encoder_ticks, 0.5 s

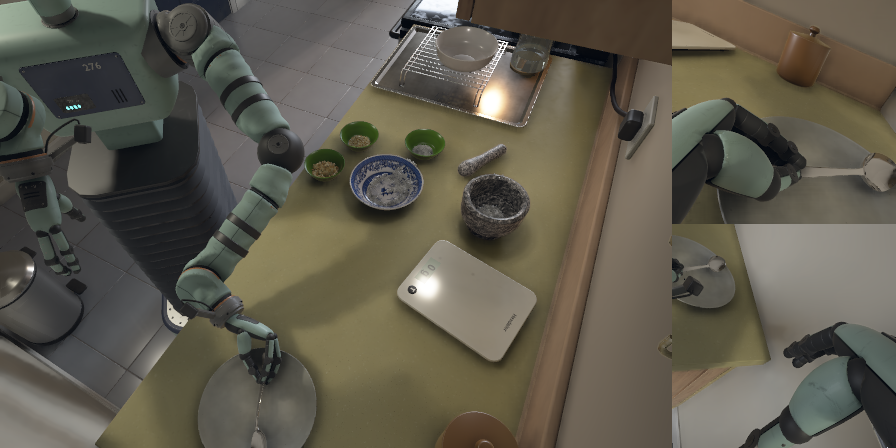R joints 123 39 -93 105 -125 87 -111, 467 19 235, 0 0 -100, 100 0 0, 81, tips 13 -10 103, 18 89 104, 3 90 105. L joints 63 39 -75 77 26 -94 -150, 673 246 28, 91 -10 -40, -11 -99 0, 0, tips 11 -38 102, 19 -43 105, 5 -49 108. Torso joints 290. Camera 919 364 771, -58 9 -81, 21 98 -5
3445,2496,993,3242,630,3042,785,81,13,-10,103,18,89,104,3,90,105,2762,2497,1190,2921,2348,974,345,0,11,-38,102,19,-43,105,5,-49,108,290

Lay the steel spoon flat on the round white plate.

3445,2496,993,3242,630,3042,785,81,13,-10,103,18,89,104,3,90,105,2762,2504,1190,2924,2348,980,342,33,12,-17,104,18,-62,105,4,-64,105,290
